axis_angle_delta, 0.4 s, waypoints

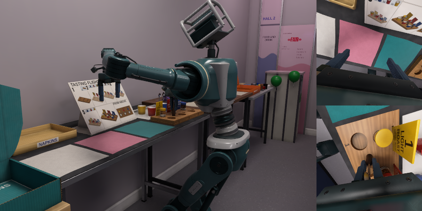R 332 -195 920, 0 0 -100, 100 -8 0, 19. L 452 268 1044, 0 0 -100, 0 -100 0, 110. Base. Camera -446 1303 1263, 50 -84 -19, -86 -51 0

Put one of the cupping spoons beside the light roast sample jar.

right position: 0.0 0.0 -0.3; gripper: 1.4
left position: 0.0 0.0 0.0
base: 0.0 0.0 0.0
